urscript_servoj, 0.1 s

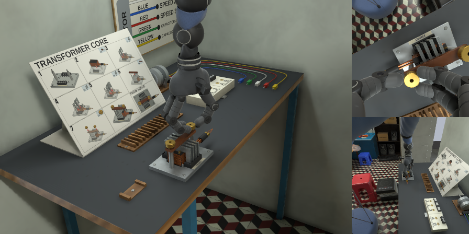R joints -10 120 -8 133 -56 9 133, 464 -533 902, 0 0 -100, 100 5 0, 20, tips 0 -23 159, 15 20 160, -15 20 160. Torso joints 621. Camera 833 262 1390, -34 -82 -46, -92 40 -5
servoj([-0.1715, 2.0900, -0.1434, 2.3272, -0.9819, 0.1530, 2.3276])
rq_move(221)
set_thumb([0.000, -0.023, 0.159])
set_index([0.015, 0.020, 0.160])
set_middle([-0.015, 0.020, 0.160])
set_torso([0.621])

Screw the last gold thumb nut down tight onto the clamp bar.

servoj([-0.1770, 2.1152, -0.1567, 2.3260, -0.9526, 0.1619, 1.9017])
rq_move(218)
set_middle([-0.015, 0.021, 0.160])
